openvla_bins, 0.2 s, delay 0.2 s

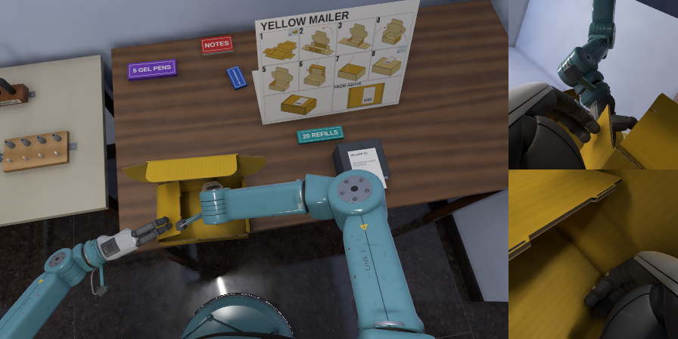R -103 111 948, 3 60 80, -18 -79 59, 41, tips 15 19 124, 21 76 126, 4 74 126. L -230 145 870, 67 -27 69, -58 38 72, 55, tips 13 -12 124, 21 -82 125, 4 -81 125. Base. Camera 1736, 1 -34 -94

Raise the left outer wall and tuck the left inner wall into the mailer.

128 128 128 128 128 128 119 128 128 128 128 127 128 128 128 128 129 128 128 124 125 132 130 128 130 128 128 127 128 128 128 128 128 128 128
